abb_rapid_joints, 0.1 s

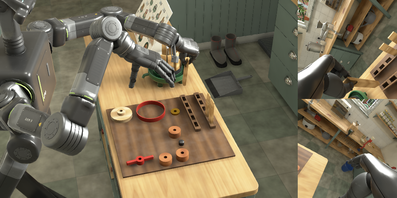R joints 111 45 -63 102 -101 104 -134, 457 -205 514, 7 -5 -100, 99 9 7, 96, tips 15 -12 123, 21 106 124, 4 106 125, -13 107 122, -28 104 102. L joints 80 42 -75 88 38 -92 45, 583 315 238, -8 40 -92, -98 -21 -1, 0, tips 15 -35 124, 17 -53 126, 6 -45 62, -10 -42 56, -22 -42 51. Torso joints 384. Base. Camera 524 -1361 1357, -5 79 -62, 100 4 -4
T_ROB_R: MoveAbsJ [110.9,44.6,-63.4,101.8,-101.5,103.7,-133.7], vmax, fine, tool0;
T_ROB_R: g_MoveTo 96.0;
T_ROB_R: Set_thumb [15.0,-12.0,123.1];
T_ROB_R: Set_index [21.1,105.6,124.2];
T_ROB_R: Set_middle [4.0,106.3,125.3];
T_ROB_R: Set_ring [-12.5,106.7,121.6];
T_ROB_R: Set_little [-28.1,104.4,102.2];
T_ROB_L: MoveAbsJ [79.6,41.7,-74.7,88.2,38.3,-92.3,45.2], vmax, fine, tool0;
T_ROB_L: g_MoveTo 0.0;
T_ROB_L: Set_thumb [15.0,-35.4,123.9];
T_ROB_L: Set_index [17.2,-53.2,125.9];
T_ROB_L: Set_middle [6.2,-44.9,62.3];
T_ROB_L: Set_ring [-10.1,-42.1,56.1];
T_ROB_L: Set_little [-21.9,-41.8,50.8];
Set_torso [383.9];
Set_base [0.0,0.0,0.0];

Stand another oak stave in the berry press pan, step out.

T_ROB_R: MoveAbsJ [110.9,44.5,-63.5,101.6,-101.5,103.7,-133.8], vmax, fine, tool0;
T_ROB_R: Set_thumb [14.9,-12.0,123.1];
T_ROB_L: MoveAbsJ [78.0,51.8,-72.6,99.1,40.0,-95.6,47.4], vmax, fine, tool0;
T_ROB_L: g_MoveTo 0.1;
T_ROB_L: Set_thumb [16.5,-47.2,120.3];
T_ROB_L: Set_index [18.8,-41.6,120.7];
T_ROB_L: Set_middle [6.2,-44.9,62.2];
T_ROB_L: Set_ring [-10.6,-42.5,55.6];
T_ROB_L: Set_little [-21.6,-41.8,50.7];
